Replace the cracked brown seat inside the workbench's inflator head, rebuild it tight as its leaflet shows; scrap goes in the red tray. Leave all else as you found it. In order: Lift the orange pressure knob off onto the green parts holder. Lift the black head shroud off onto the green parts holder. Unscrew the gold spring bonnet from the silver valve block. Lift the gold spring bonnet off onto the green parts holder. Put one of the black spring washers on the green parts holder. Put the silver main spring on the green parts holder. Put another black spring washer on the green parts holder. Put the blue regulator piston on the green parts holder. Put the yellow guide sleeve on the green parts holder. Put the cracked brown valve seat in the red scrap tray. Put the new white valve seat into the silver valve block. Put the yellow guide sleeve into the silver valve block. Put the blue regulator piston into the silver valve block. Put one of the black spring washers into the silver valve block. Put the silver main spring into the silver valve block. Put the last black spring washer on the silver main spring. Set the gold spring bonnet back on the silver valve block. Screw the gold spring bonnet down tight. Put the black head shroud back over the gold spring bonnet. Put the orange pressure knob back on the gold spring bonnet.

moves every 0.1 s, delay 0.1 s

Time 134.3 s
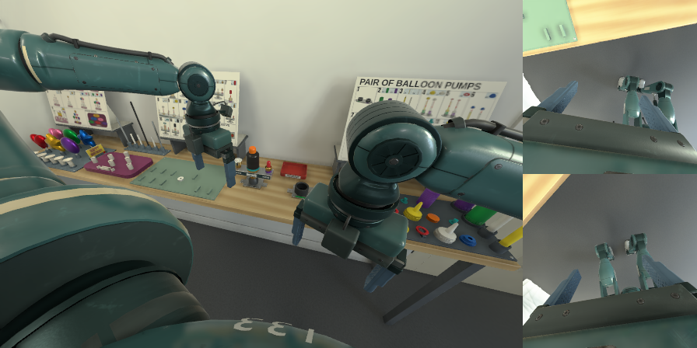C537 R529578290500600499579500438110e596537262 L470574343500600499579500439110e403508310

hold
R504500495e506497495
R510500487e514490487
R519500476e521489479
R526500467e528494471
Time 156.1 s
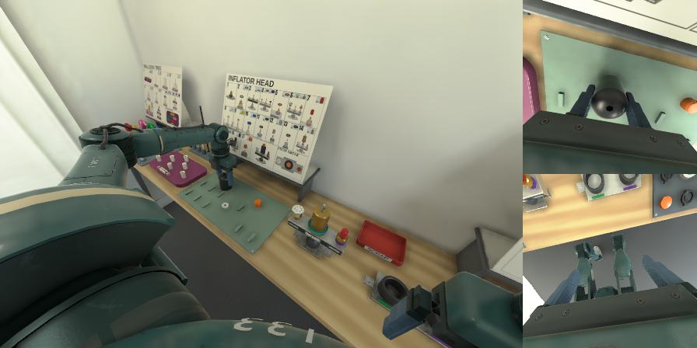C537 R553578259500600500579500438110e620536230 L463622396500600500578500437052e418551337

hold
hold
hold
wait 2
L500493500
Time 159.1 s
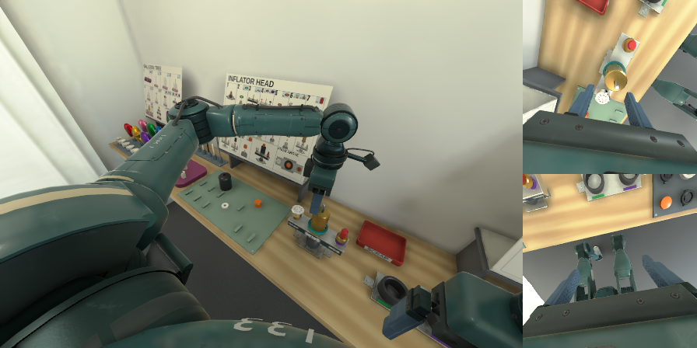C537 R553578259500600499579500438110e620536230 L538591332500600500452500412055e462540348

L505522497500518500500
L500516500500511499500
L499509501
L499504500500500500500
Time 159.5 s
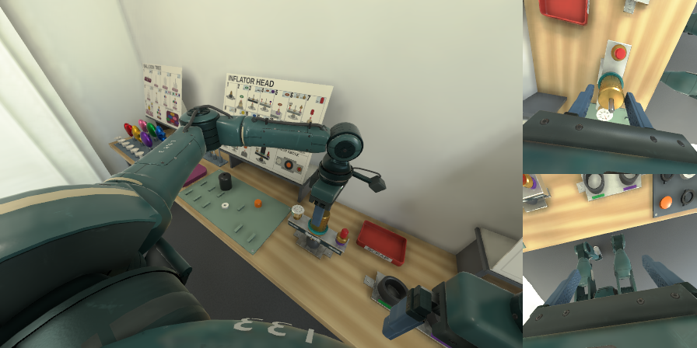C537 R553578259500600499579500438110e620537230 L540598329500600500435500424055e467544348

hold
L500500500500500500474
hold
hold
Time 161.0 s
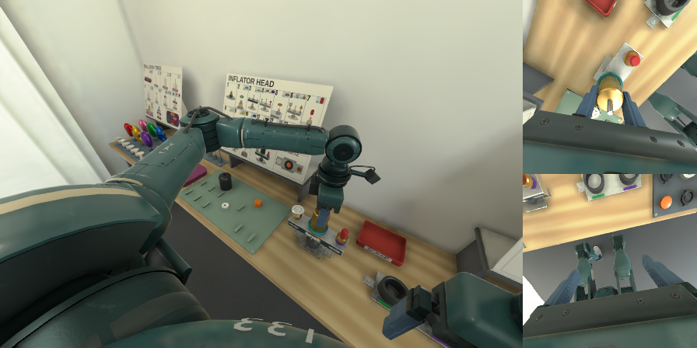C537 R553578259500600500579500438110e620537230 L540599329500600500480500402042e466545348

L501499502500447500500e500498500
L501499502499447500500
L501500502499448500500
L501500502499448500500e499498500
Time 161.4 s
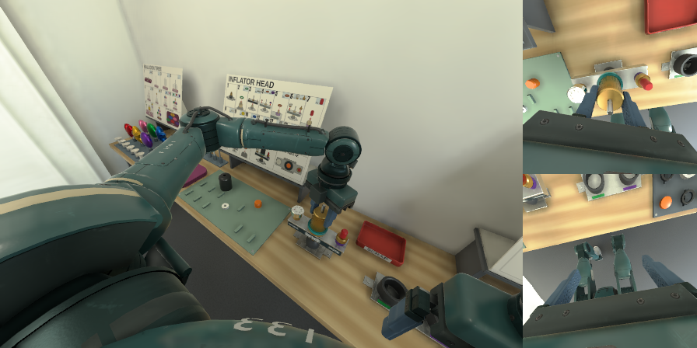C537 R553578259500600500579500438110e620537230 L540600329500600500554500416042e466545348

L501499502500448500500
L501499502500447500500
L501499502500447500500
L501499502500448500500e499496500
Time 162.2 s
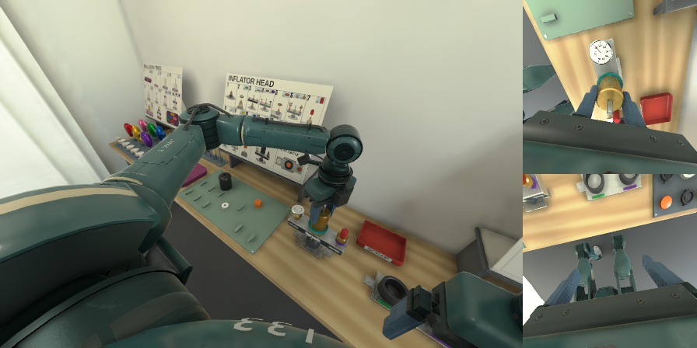C537 R553578259500600499579500438110e620536230 L540599329500600500586500551042e467543348

L500500502499469500500
L500500502500488500500
hold
hold
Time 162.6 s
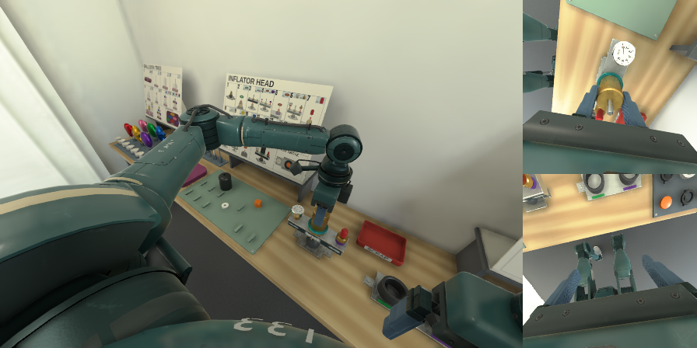C537 R553578259500600500579500438110e620537230 L540599329500600500554500584042e467543348

L500500500500500500500
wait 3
L500500501500522500510
L500500502500545500507
L500500502500554500500
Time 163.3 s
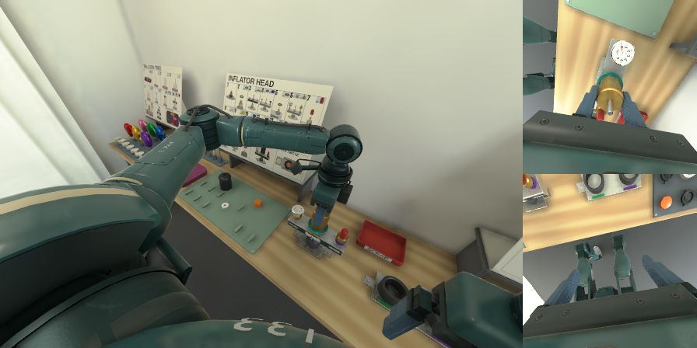C537 R553578259500600499579500438110e620537230 L540599329500600500564500577042e467544348

L500500500500555500500e500499500
L500500500501555500500
L500499500501555499500
L500500500500555500500e500501500
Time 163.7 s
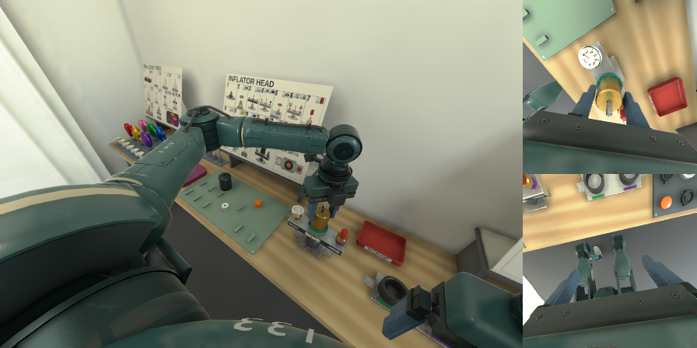C537 R553578259500600500579500438110e620537230 L540599330500600500600500506049e467544348

L500500500500555500500
L501500500500555500500
L500500500500555500500e499499500
L500500500500555500500
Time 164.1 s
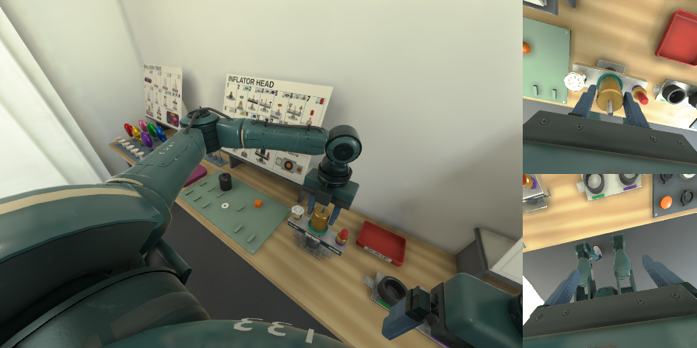C537 R553578259500600500579500438110e620537230 L540599330500600500572500431049e466545348

L500500500501555500500
L500500500501555500500e500499500
L500500500500555500500
L500500500500555500500
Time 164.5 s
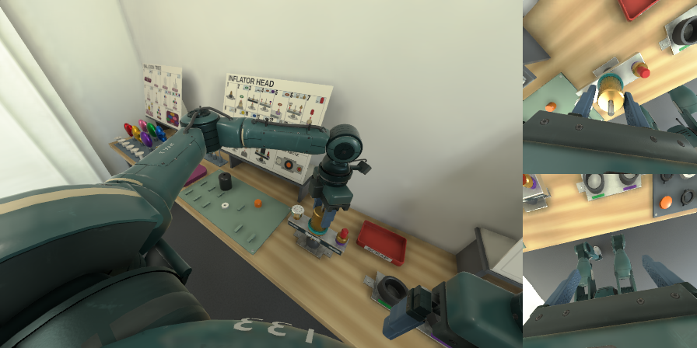C537 R553578259500600499579500438110e620537230 L540599330500600500498500400049e467545348

L500500500500555500500
L500500500500555499500e499499500
L500500500500555499500
L500500500501555500500
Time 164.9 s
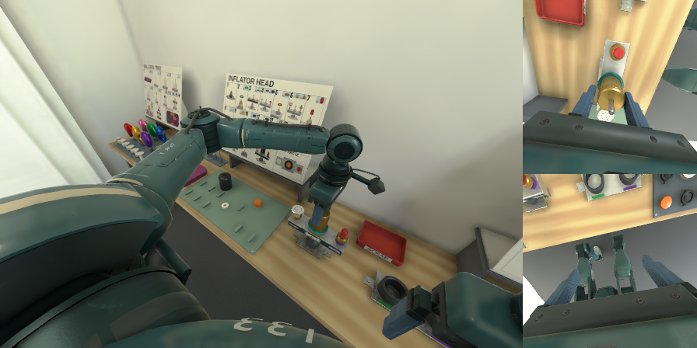C537 R553578259500600499579500438110e620537230 L540599330500600500425500434049e467545348

L500500500501555500500
L500500500500555500500e499499500
L500500500500555500500
L500500500500555499500
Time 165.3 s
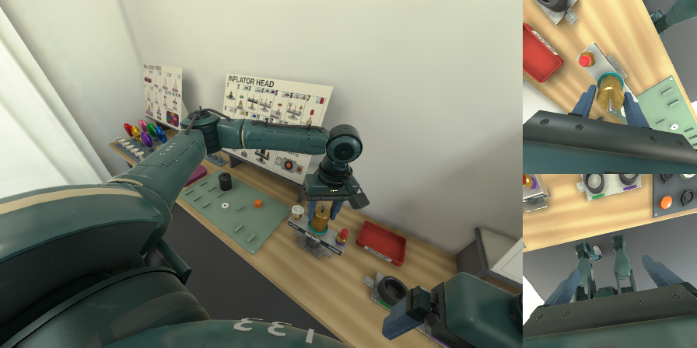C537 R553578259500600499579500438110e620537230 L540599329500600500401500511049e467545348

L500501500500555499500e498499500
L500500500501555500500
L500499500501555500500
L500500500500555500500
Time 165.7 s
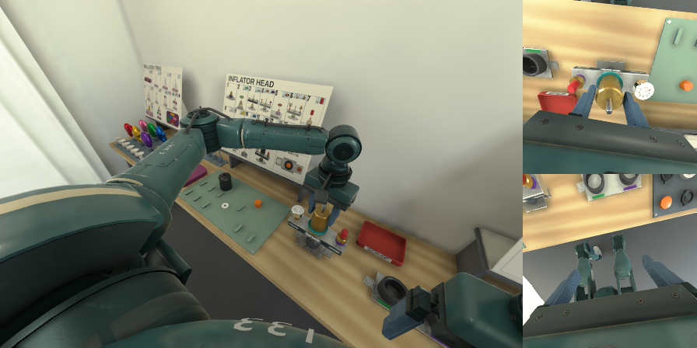C537 R553578259500600499579500438110e620537230 L540599330500600500440500580049e467545348

L500501501500547500480
L500500500500509500500e498497500
L500500500500468500500
L499499502500448500500
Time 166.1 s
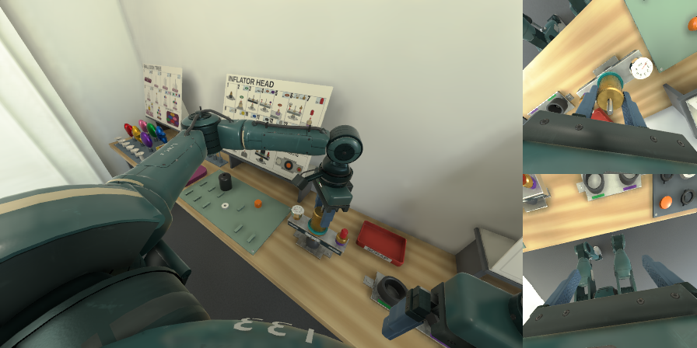C537 R553578259500600500579500438110e620537230 L540600329500600500491500600042e467546348

L499499501500445500500
Re500501500 L499499501500444500500e499498500
L500499501500444500500
L500499501499445500500
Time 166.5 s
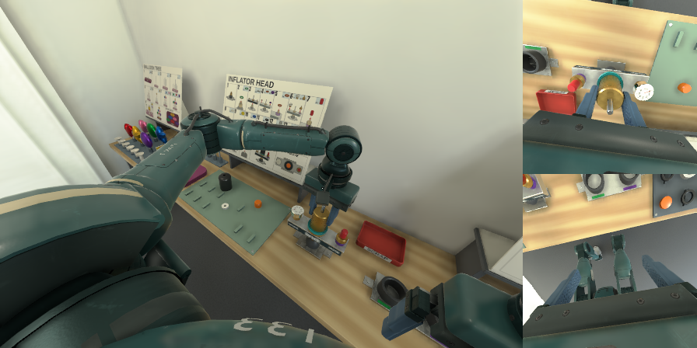C537 R553578259500600499579500438110e620537230 L540599329500600500423500563041e467546348

L500499500499445500500
L500499500500444500500e499498500
L500499500500445500500
L501499500499445500500
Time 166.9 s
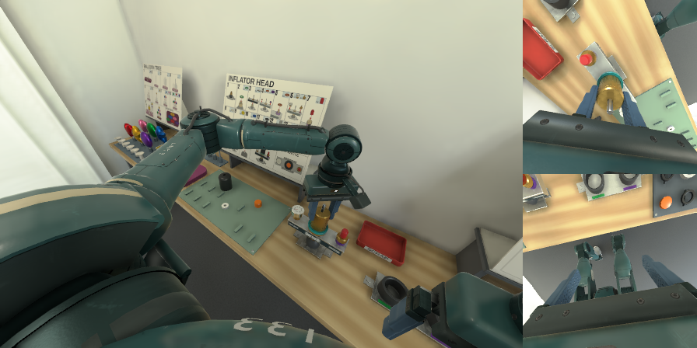C537 R553578259500600499579500438110e620537230 L540599329500600500401500485041e466545348

L501499500499445500500e500498500
L501499501499445500500
L501499501499445500500
Re499500500 L502499501499445500500e501498500
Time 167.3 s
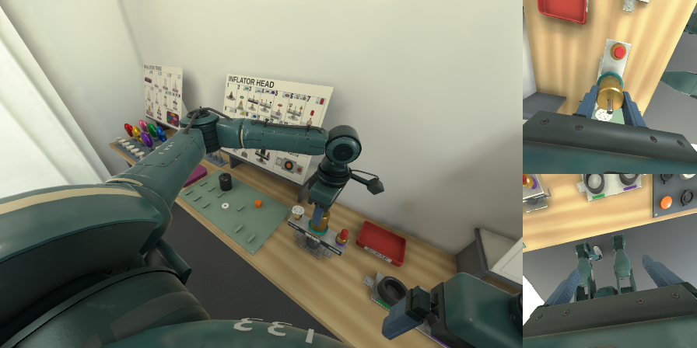C537 R553578259500600500579500438110e620537230 L540599329500600500443500418041e466545348

L502499501499445500500
L502499501499445500500
L502499502499445500500
L502499502499444500500e500498500
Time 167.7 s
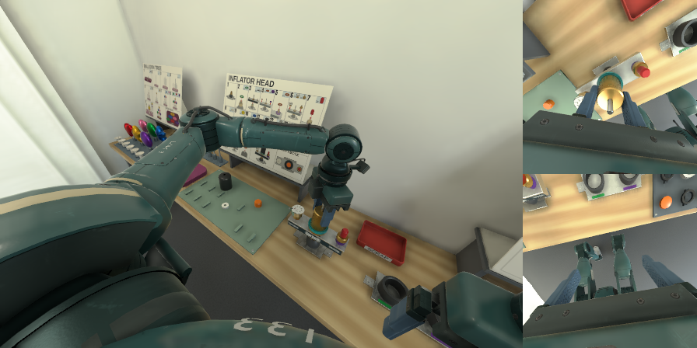C537 R553578259500600500579500438110e620536230 L540599329500600500522500402041e466544348

L502499502500444500500
L502499502500445500500
L502499503500445500500e500499500
L501499503500445500500
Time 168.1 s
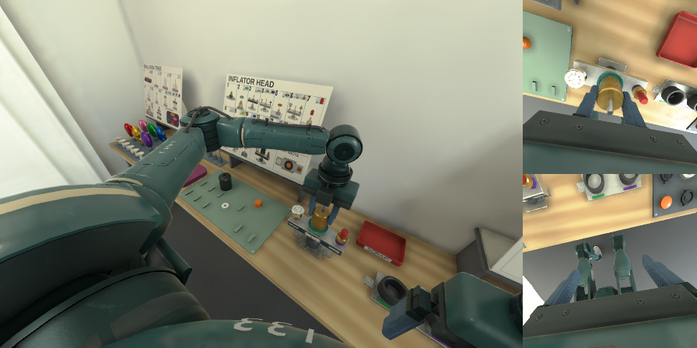C537 R553578259500600500579500438110e620537230 L540599329499600500587500450041e467545348

L501499503500445500500
L501499503500445500500e499497500
L501499503500444500500
L500499503500444500500
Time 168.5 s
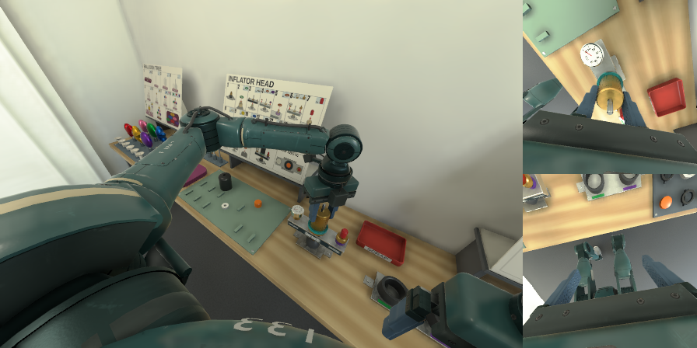C537 R553578259500600499579500438110e620536230 L540599329500600499596500530041e467544348

L500499503500449501500
L500499503500468501500e500497500
L500500502500488500500
hold
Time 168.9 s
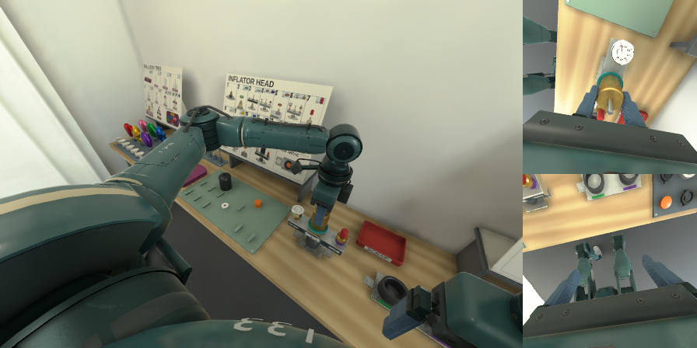C537 R553578259500600500579500438110e620536230 L540599329500600500555500583041e466544348

hold
L500500500
hold
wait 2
L500500501500523500510
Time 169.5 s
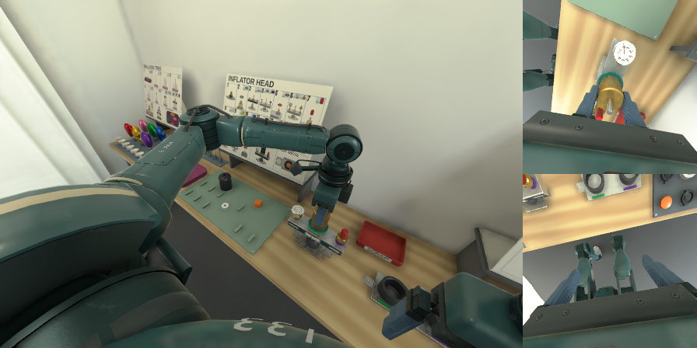C537 R553578259500600499579500438110e620537230 L540599329500600500553500585041e467544348

L500500502500546500508
L499500502501555500500
L500500501501555500500e500499500
L500500500500555500500
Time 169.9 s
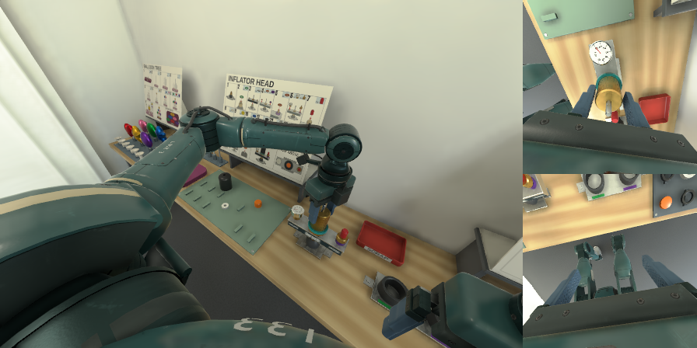C537 R553578259500600499579500438110e620537230 L540599330500600500593500536049e466545348

L500500500500555500500
L500500500500555500500e500500500
L500499500501555500500
L500500500501555500500
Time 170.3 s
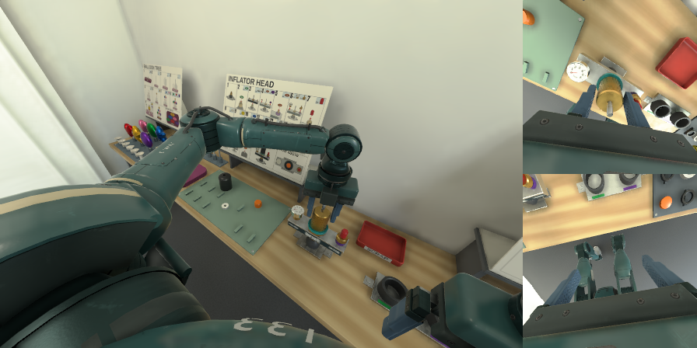C537 R553578259500600499579500438110e620537230 L540599330500600500589500455049e467545348

L500500500500555500500e499498500
L500500500500555500500
L500500500500555500500
L500500499500555500500
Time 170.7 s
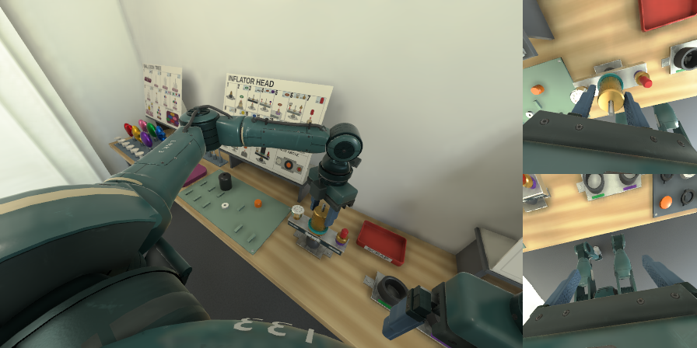C537 R553578259500600499579500438110e620536230 L540598330500600500528500404049e467544348

L500500500500555500500e500499500
L500500500500555500500
L500500500500555499500
L500500500501555499500
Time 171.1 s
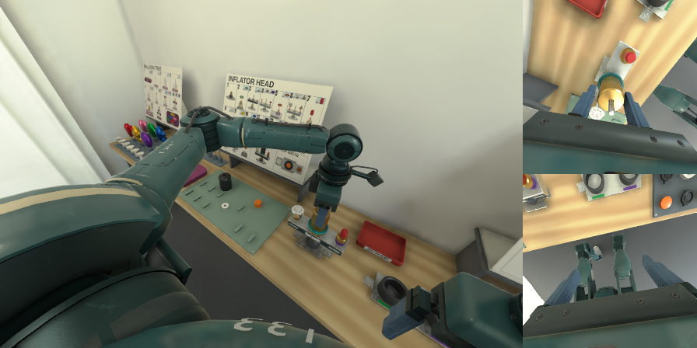C537 R553578259500600500579500438110e620537230 L540599330500600500448500414049e467545348

L500500500501555500500e500499500
L500500500500555500500
L500500500500555500500
L500500500501555500500e500500500
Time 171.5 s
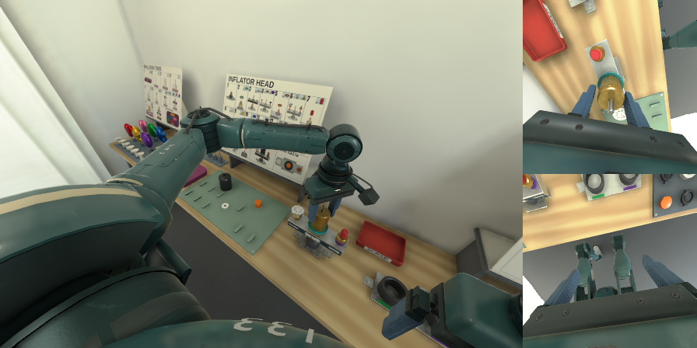C537 R553578259500600500579500438110e620537230 L540599330500600500402500480049e467545348

L500500500501555499500
L500500500500555499500
L500501500500555500500e499499500
L500500500500555500500
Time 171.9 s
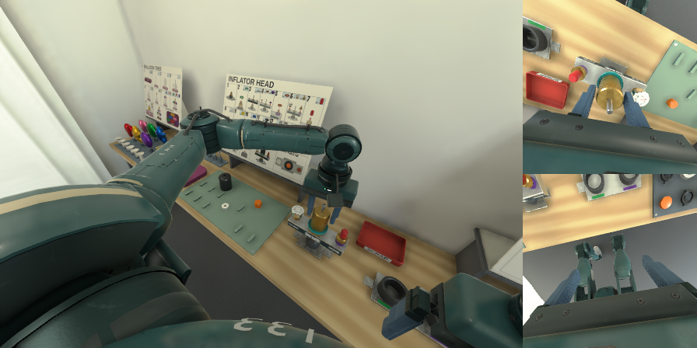C537 R553578259500600499579500438110e620537230 L540599330500600500419500559049e466546348

L500499500500555500500
L500500500501555500500
Re500501500 L500500500501548499480e500498500
L500500500500509500500
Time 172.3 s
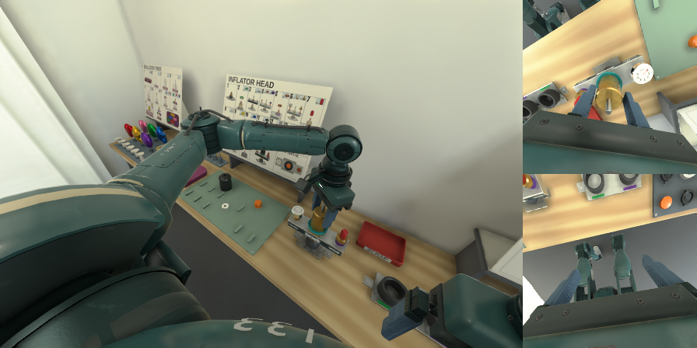C537 R553579259500600499579500438110e620537230 L540599329500600500487500599049e467546348

L500500500499468500500
L500500502500448500500
L500500501500444500500e499499500
L500500501499443500500
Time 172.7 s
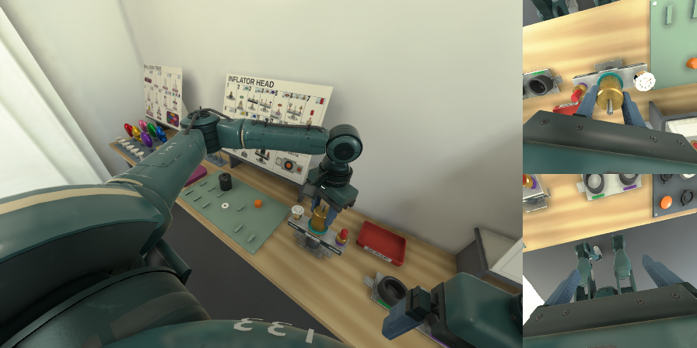C537 R553578259500600500579500438110e620537230 L540599329500600500447500585041e467546348

L500500501499443500500
L500500501499444500500e499499500
L500500501499444500500
L501500501499444500500
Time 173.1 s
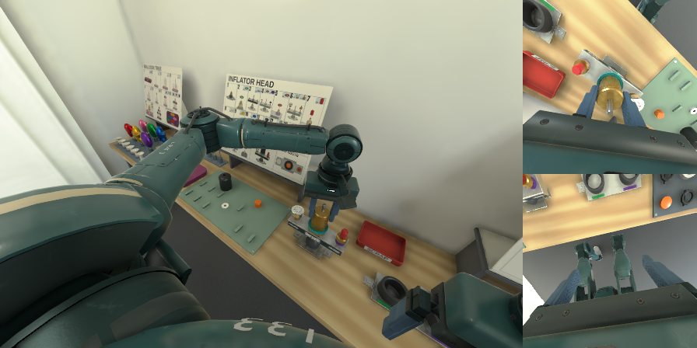C537 R553578259500600500579500438110e620537230 L540599329500600501402500518041e467545348

L501500501499444500500e499498500
L501500501499444500500
L501500501499444500500
L501500501499444500500
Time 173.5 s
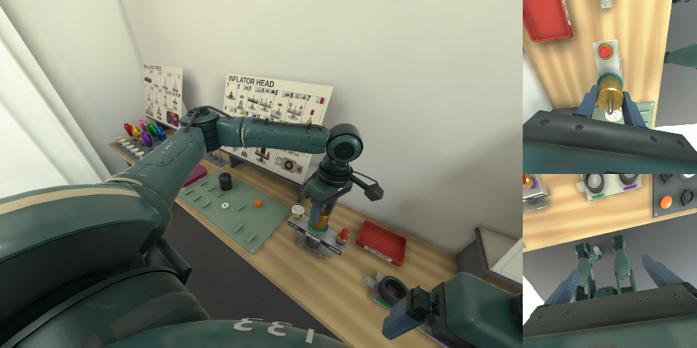C537 R553578259500600499579500438110e620537230 L540598329500600500420500440041e467544348

L501500501499444500500
L501500501499444500500e499497500
L501500501499444500500
L501500501499444500500
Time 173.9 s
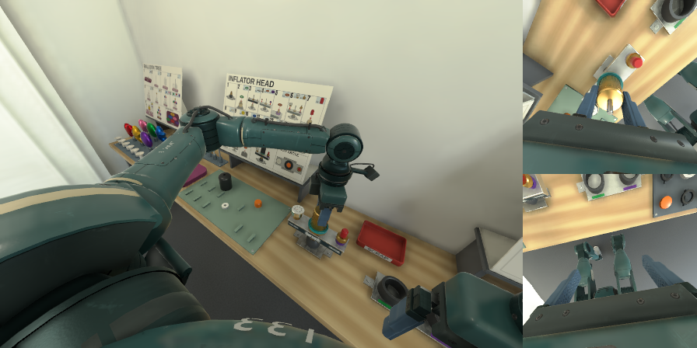C537 R553578259500600500579500438110e620536230 L540598329500600501490501401041e467544348

L501500502499444500500
L501500502499444500500
L501500502499444500500e500499500
L501500502499444499500
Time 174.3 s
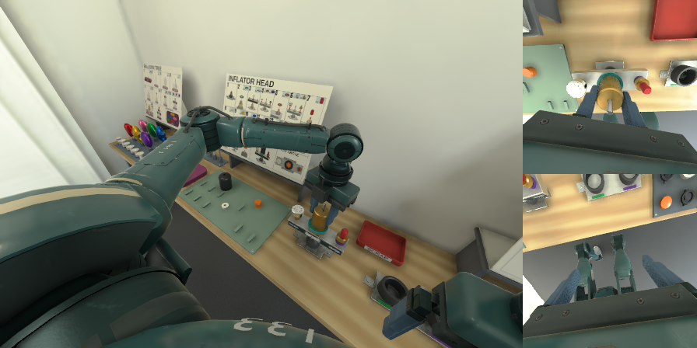C537 R553578259500600500579500438110e620537230 L540598329499600501566501425041e467544348

L501500502499443499500
L501500502500443499500e499499500
L501500502500444499500
L501500502500444499500
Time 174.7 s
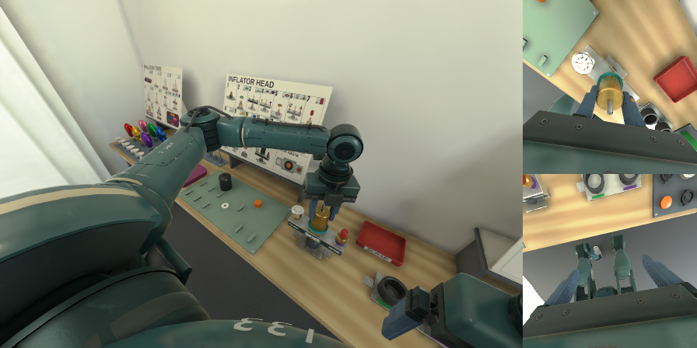C537 R553578259500600499579500438110e620537230 L540599329499600500600501498041e467544348

L501500502500444500500e499496500
L501500502500444500500
L501500502500448500500
L500500502500467499500
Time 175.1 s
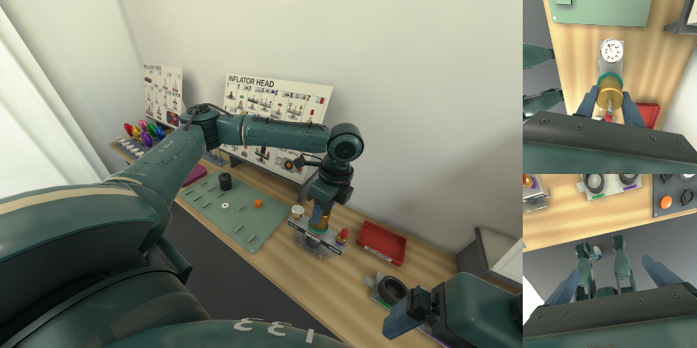C537 R553578259500600500579500438110e620536230 L540598329500600500570500572041e467543348

L500500502500487499500
hold
hold
L500500500500500500500
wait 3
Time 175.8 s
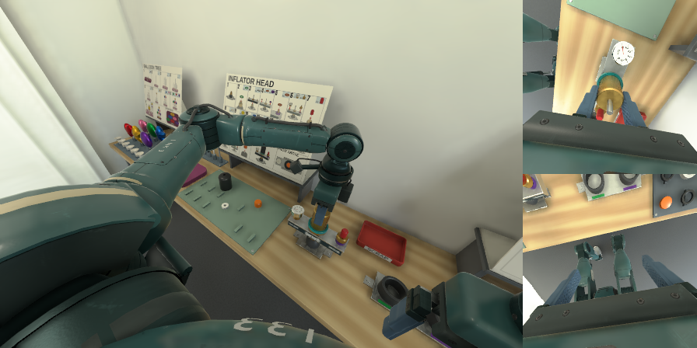C537 R553578259500600499579500438110e620536230 L540598329500600500555500584041e467543348

L500500501500522500510
L500500502500545500508
L500500502500554499500
L500500500500555499500e499499500
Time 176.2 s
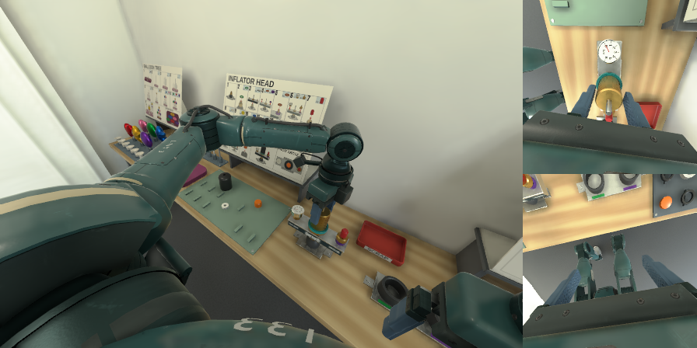C537 R553578259500600499579500438110e620536230 L540598330500600500585500553049e467544348

L500500500500555500500
L500500500501555500500
L500500500500555500500
L500500500500555500500e500500500
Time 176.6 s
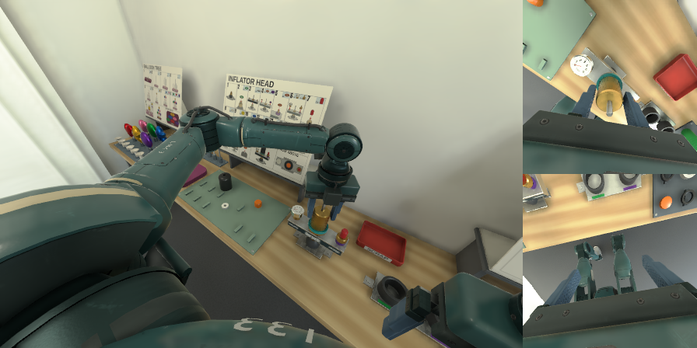C537 R553578259500600499579500438110e620537230 L540598330500600500597500474049e466544348

L500500500500554500500
L500500500501554500500
L500500500501555500500e500500500
L500500500500555500500
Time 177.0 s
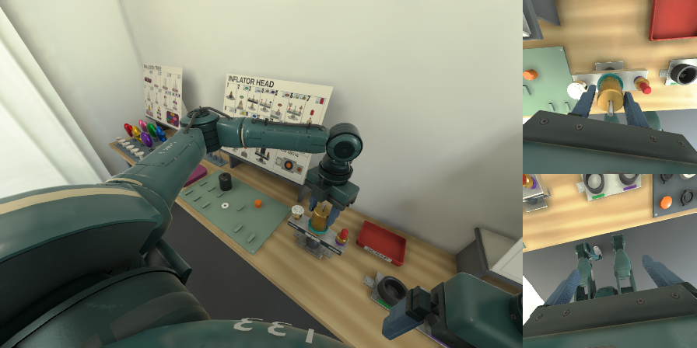C537 R553578259500600499579500438110e620537230 L540598330500600500547500412049e467545348

L500500500500555500500
L500500500500555499500e499500500
L500500500500555499500
L500500500501555500500
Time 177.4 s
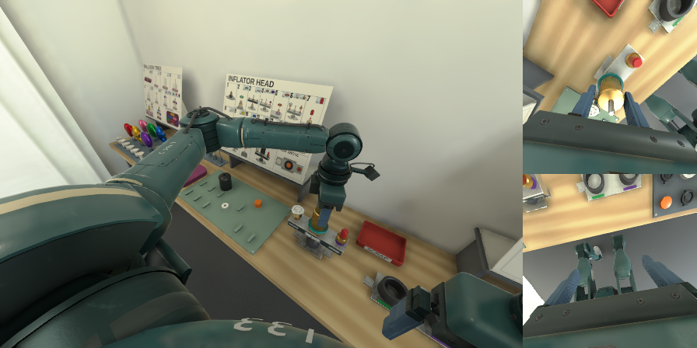C537 R553578259500600500579500438110e620537230 L540598330500600500467500406049e466545348

L500500500501555500500e500500500
L500500500500555500500
L500500500500554500500
L500501500500554500500e499499500
